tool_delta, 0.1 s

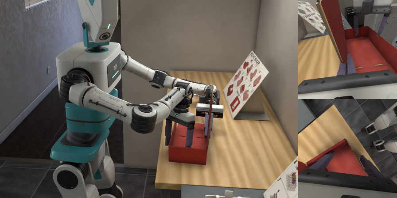R 128 792 1374, -6 99 -11, -65 4 76, 109. L 275 794 1491, -17 48 -86, -98 0 19, 3. Base. Camera 830, 0 38 92, 100 -1 0

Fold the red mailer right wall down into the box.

R510492512500504505501 L491499490498498501497 B500500500
